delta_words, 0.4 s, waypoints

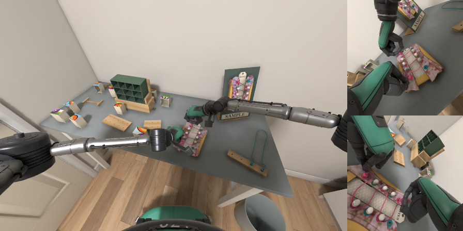R 101 497 421, 1 99 12, -89 -4 46, 0, tips 18 38 106, 19 50 107, 6 45 63, -10 43 56, -22 42 51. L 18 511 300, 3 100 6, -47 7 -88, 0, tips 10 -44 123, 17 -51 125, 6 -44 70, -10 -41 62, -22 -40 56. Base. Head 0 41. Camera 537, 0 72 69, 100 0 0

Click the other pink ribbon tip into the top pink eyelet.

R down 1 away 1 tipaway 0 open 1t501506497i501496497m500500500r500500500l500500500 L left 4 down 10 away 1 tipaway 0 open 1t506485495i502516493m500500500r500500500l501501500 B500500500
